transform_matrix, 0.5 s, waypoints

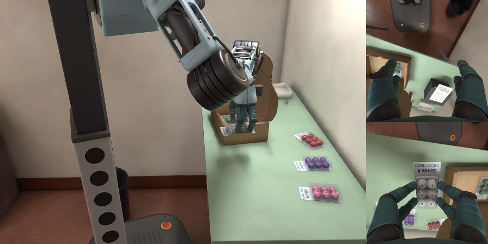R 327 -186 114, -1 0 -100, 21 98 0, 36, tips 19 -25 131, 19 27 131, -19 26 131, -19 -27 131. L 310 182 197, 0 0 -100, -1 100 0, 112, tips 19 66 131, 19 -66 131, -19 -66 131, -19 66 131. Base. Camera -101 -964 600, 26 84 -48, 95 -32 -4
right matrix: -0.978 0.206 -0.007 0.327 0.206 0.978 0.000 -0.186 0.007 -0.002 -1.000 0.114; gripper: 0.036; thumb: 0.019 -0.025 0.131; index: 0.019 0.027 0.131; middle: -0.019 0.026 0.131; ring: -0.019 -0.027 0.131
left matrix: -1.000 -0.007 -0.001 0.310 -0.007 1.000 -0.005 0.182 0.001 -0.005 -1.000 0.197; gripper: 0.112; thumb: 0.019 0.066 0.131; index: 0.019 -0.066 0.131; middle: -0.019 -0.066 0.131; ring: -0.019 0.066 0.131
base: 0.000 0.000 0.000

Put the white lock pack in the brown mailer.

right matrix: -0.980 0.198 0.004 0.387 0.198 0.980 0.001 -0.058 -0.004 0.002 -1.000 0.115; gripper: 0.021; thumb: 0.019 -0.023 0.131; index: 0.019 0.024 0.130; middle: -0.019 0.024 0.131; ring: -0.019 -0.024 0.131
left matrix: -1.000 -0.007 -0.001 0.310 -0.007 1.000 -0.005 0.183 0.001 -0.005 -1.000 0.197
